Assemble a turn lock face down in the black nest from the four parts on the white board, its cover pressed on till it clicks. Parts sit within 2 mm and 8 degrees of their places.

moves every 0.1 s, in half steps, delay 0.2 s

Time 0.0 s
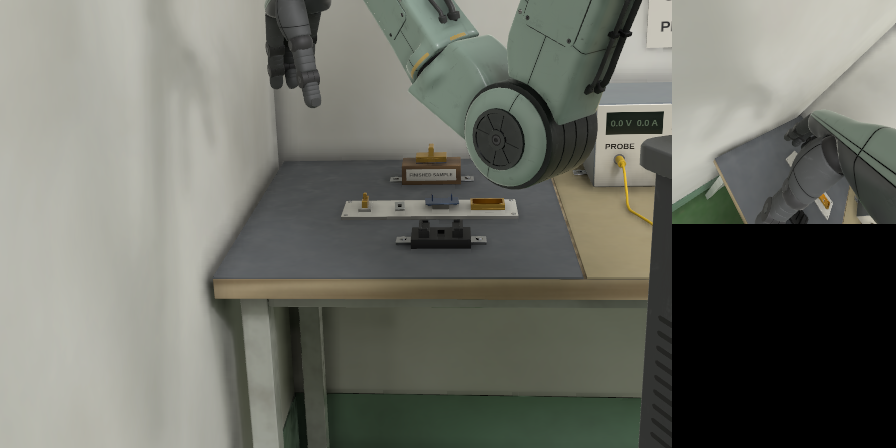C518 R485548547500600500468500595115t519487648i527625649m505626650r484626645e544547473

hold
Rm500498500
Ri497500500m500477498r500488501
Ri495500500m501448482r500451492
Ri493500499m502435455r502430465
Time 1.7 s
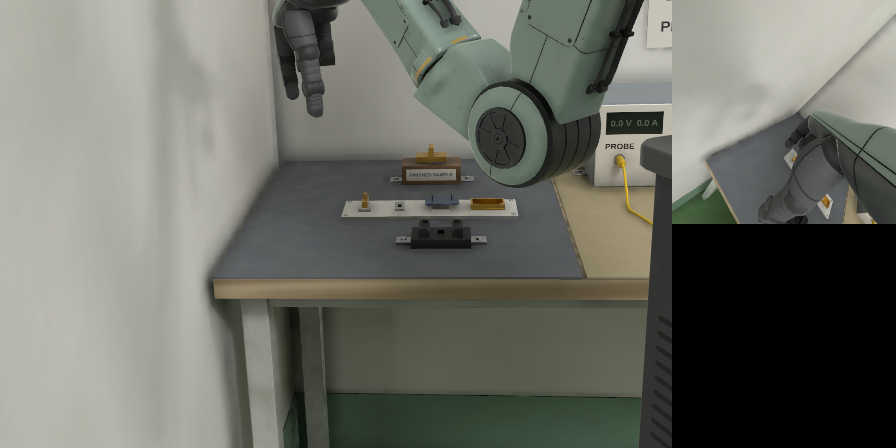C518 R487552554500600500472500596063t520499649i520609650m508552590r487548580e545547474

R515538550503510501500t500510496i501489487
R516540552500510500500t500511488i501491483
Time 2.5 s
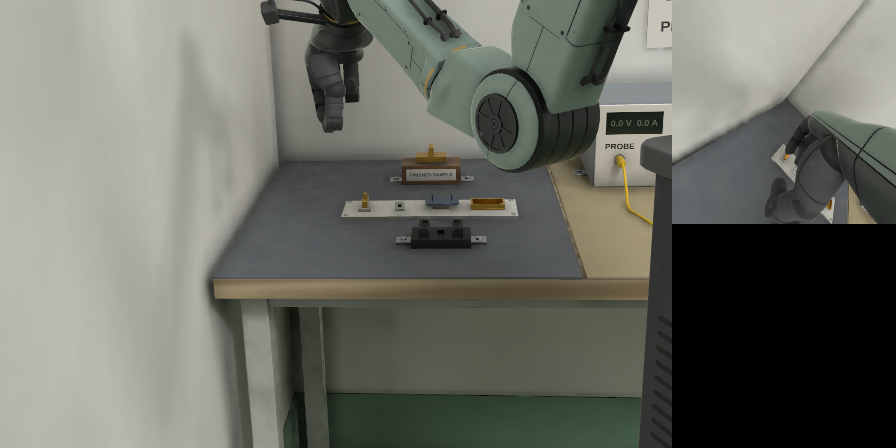C518 R494569577500600499487501599025t522524629i523585630m508552590r487548580e546545481

R517538554503512501500t500501500
R517538554502512499500t500504500
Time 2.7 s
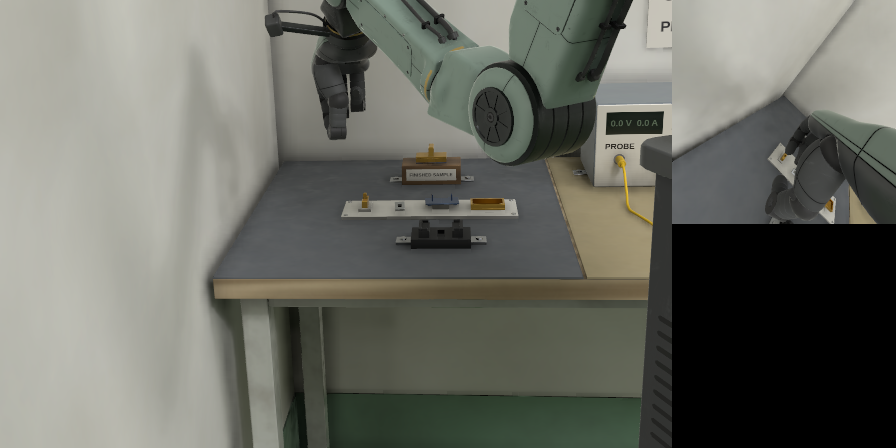C518 R496574583500600499491501600022t522526629i523583631m508552590r487548580e546544483

R516538552502510499500t500502500i500497499m500500499r500500499
R516538552503510501500i500500499m500500499r499500500
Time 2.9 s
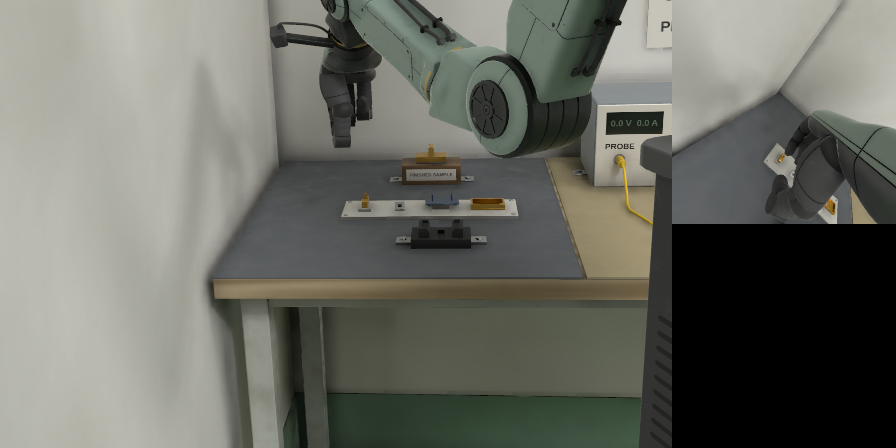C518 R498579590500600499497501600021t522527629i523582631m508552590r487548580e545542488

R515540550503510501500
R515538546503510501500t500502500i500502500m500500501
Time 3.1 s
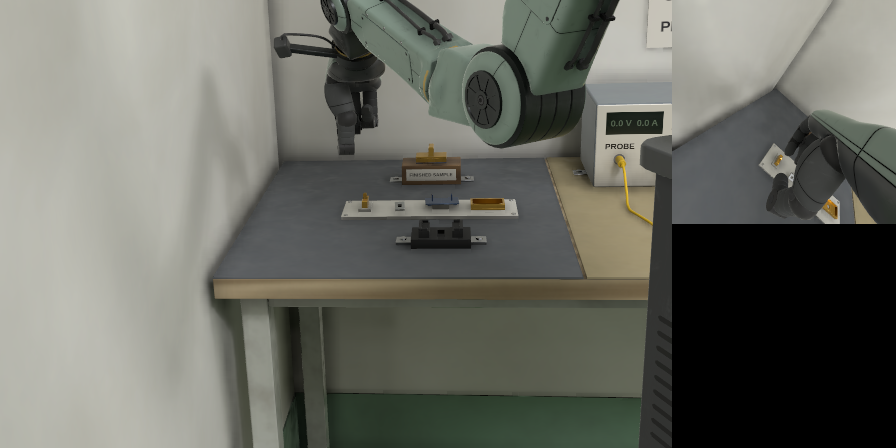C518 R500583594500600499499501600018t522529629i523581630m508552589r487548579e545541490

R513538541503510501500i500501501
R510534535502508499500r501500500
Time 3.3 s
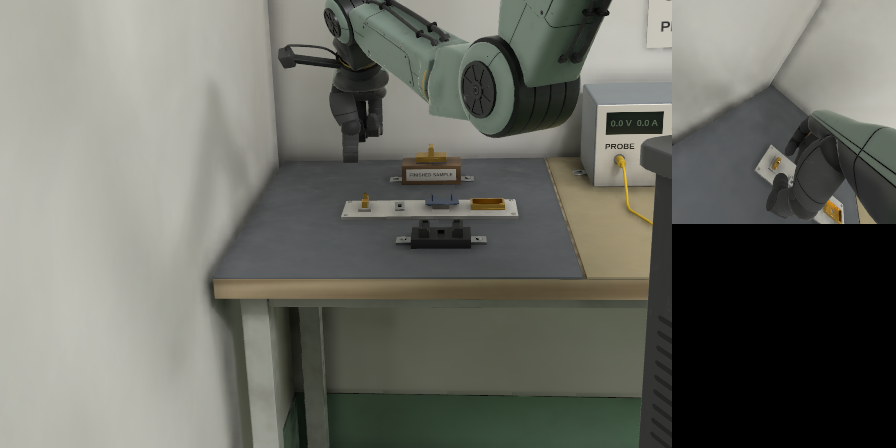C518 R501587600500600499503501600019t522529628i523582630m508552589r486548580e544539493

R508534531502508499500
R506532526503506501500
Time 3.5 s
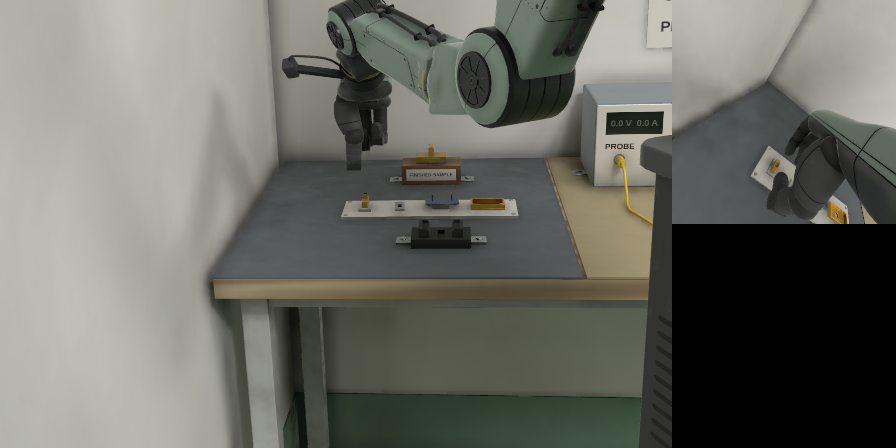C518 R503592604500600499507501600018t522530629i523582630m508552590r486548580e544538496

R506530517501506502500
R503524512
